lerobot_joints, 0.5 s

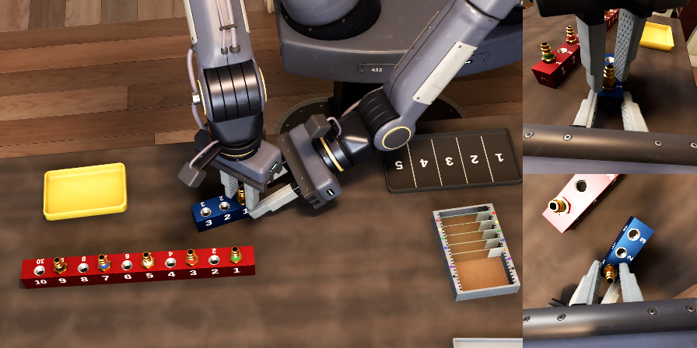R joints 21 25 11 103 -31 52 47, 440 -319 49, 0 0 -100, -63 -78 0, 25. L joints -37 70 3 93 137 31 5, 431 -305 19, 24 -88 -41, -96 -26 0, 30. Torso joints 463. Camera 1127 -317 1074, -57 2 -82, 9 100 -3
{"right_j1.pos": 20.9, "right_j2.pos": 25.0, "right_j3.pos": 10.9, "right_j4.pos": 103.5, "right_j5.pos": -31.2, "right_j6.pos": 52.0, "right_j7.pos": 47.1, "right_grip.pos": 23, "left_j1.pos": -37.2, "left_j2.pos": 70.3, "left_j3.pos": 3.3, "left_j4.pos": 92.7, "left_j5.pos": 137.3, "left_j6.pos": 31.3, "left_j7.pos": 5.4, "left_grip.pos": 27, "t1.pos": 463.0}

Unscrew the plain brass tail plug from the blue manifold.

{"right_j1.pos": 9.3, "right_j2.pos": 24.6, "right_j3.pos": -3.6, "right_j4.pos": 103.7, "right_j5.pos": -24.5, "right_j6.pos": 49.6, "right_j7.pos": 105.6, "right_grip.pos": 0, "left_j1.pos": -37.2, "left_j2.pos": 70.2, "left_j3.pos": 3.3, "left_j4.pos": 92.7, "left_j5.pos": 137.2, "left_j6.pos": 31.2, "left_j7.pos": 5.5, "left_grip.pos": 0, "t1.pos": 462.9}
